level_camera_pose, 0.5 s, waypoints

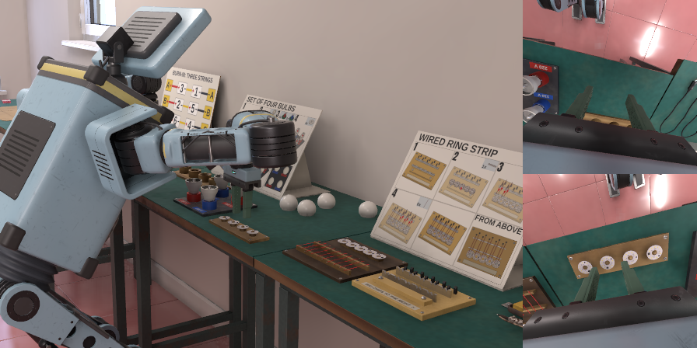R -46 543 1818, -1 100 1, -54 -1 84, 40. L -347 468 2235, 1 100 0, -54 0 84, 60. Base. Camera 603, 0 24 97, 100 -1 0
R488636705499600501446499584040 L413617809501600500446500584060 B500500500

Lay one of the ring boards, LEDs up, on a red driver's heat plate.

R489644704500600500446499584040 L413617809500600500446500584060
